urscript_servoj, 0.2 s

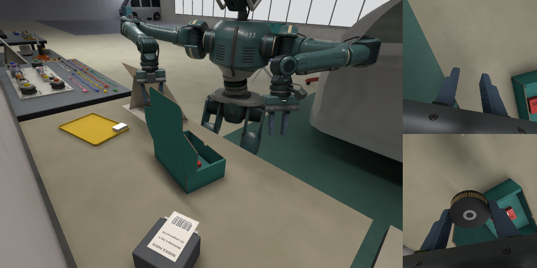R joints 111 61 -113 114 -83 75 15, 430 -253 213, 9 9 -99, -58 81 2, 55. L joints 101 51 -103 108 -99 83 -95, 482 244 203, 20 12 -97, 46 -89 -2, 32. Torso joints 428. Base. Camera 1157 215 554, -81 -28 -51, -35 94 3
servoj([1.9457, 1.0601, -1.9723, 1.9948, -1.4439, 1.3075, 0.2703]) # right
rq_move(128) # right
servoj([1.7562, 0.8839, -1.8000, 1.8896, -1.7274, 1.4465, -1.6528]) # left
rq_move(182) # left
set_torso([0.428])
set_base([0.000, 0.000, 0.0000])

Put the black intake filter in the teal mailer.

servoj([1.9283, 0.9244, -1.9234, 1.9799, -1.4177, 1.2969, 0.3456]) # right
rq_move(134) # right
servoj([1.7559, 0.8846, -1.8000, 1.8894, -1.7273, 1.4455, -1.6537]) # left
set_base([0.000, 0.000, -0.0001])
